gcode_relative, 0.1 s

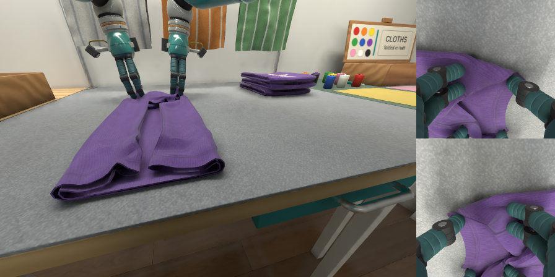R 681 -53 802, -5 15 -99, -100 0 5, 45, tips 0 -31 145, 12 30 147, -12 31 146. L 680 58 801, -5 -16 -99, 100 0 -5, 45, tips 0 32 145, 12 -30 147, -12 -30 147. Base. Head -15 28. Camera 177 -24 887, 85 -23 -47, -26 -97 0

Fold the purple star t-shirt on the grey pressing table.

T1 G91 G1 X0.0 Y0.0 Z0.0 A0.0 B0.0 C0.0 S44.8
T2 G91 G1 X0.0 Y0.0 Z0.0 A0.0 B0.0 C0.0 S45.3
T2 M100 (index) 0.0 -0.6 -1.1
